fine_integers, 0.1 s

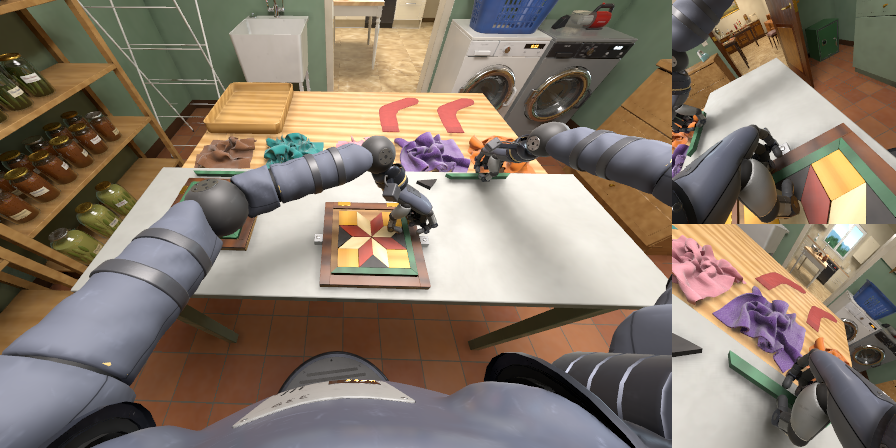R 624 -520 21, 0 1 -100, 99 -11 0, 3, tips 18 33 106, 18 59 108, 6 44 65, -9 40 58, -21 41 52. L 420 -222 37, -23 6 -97, 15 99 2, 21, tips 17 -22 107, 17 -72 108, 7 -44 74, -10 -40 66, -22 -39 59. Camera 124 -9 503, 60 -6 -80, -11 -99 0
62442,-52027,2073,-23335,-20924,-44,328,1801,3308,10634,1822,5891,10814,650,4380,6488,-942,4032,5798,-2128,4057,5240,41997,-22170,3708,-2136,-28959,-562,2052,1661,-2239,10716,1654,-7191,10815,668,-4391,7370,-991,-4039,6562,-2165,-3931,5904

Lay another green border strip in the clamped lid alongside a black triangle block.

61679,-49755,3784,-22578,-21649,-145,0,1861,3876,10297,1948,5251,10475,649,4378,6381,-945,4083,5742,-2122,4134,5145,43226,-20157,5321,-1313,-29182,-464,4199,1513,-592,12205,1493,-8681,12412,667,-4392,7320,-992,-4046,6620,-2110,-3935,5842
